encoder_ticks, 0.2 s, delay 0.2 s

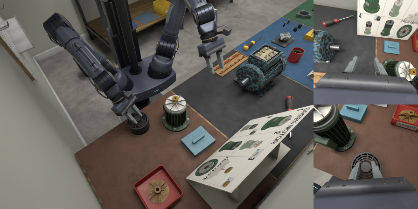R joints -7 6 1 115 -6 34 151, 457 -157 72, 43 31 -85, 58 -81 0, 33. L joints -36 3 -20 91 -30 62 -149, 494 230 222, 53 4 -85, 19 -98 7, 50. Torso joints 334. Base. Camera 976 -234 795, -59 21 -78, 43 90 -9
1973,2115,2058,3353,1981,2440,3771,33,1641,2083,1819,3083,1704,2752,353,50,334,0,0,2048

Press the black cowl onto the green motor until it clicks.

1967,2096,2065,3317,1990,2501,3760,0,1642,2084,1819,3082,1705,2751,353,50,334,0,0,2048
